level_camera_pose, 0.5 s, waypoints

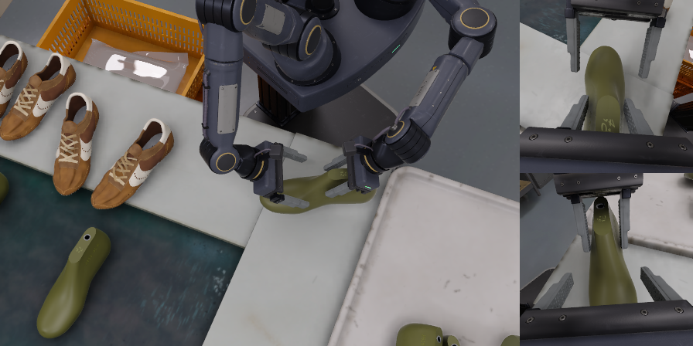R 33 1405 657, 76 65 1, 2 0 -100, 102. L 98 1404 656, -64 76 -1, -2 0 100, 53. Camera 1534, -4 90 43, 100 4 0
R508851414576565501502500400102 L525851414436576499498500600053

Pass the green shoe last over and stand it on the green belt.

R521862414579561501502500400102 L525851414435576498498500600044
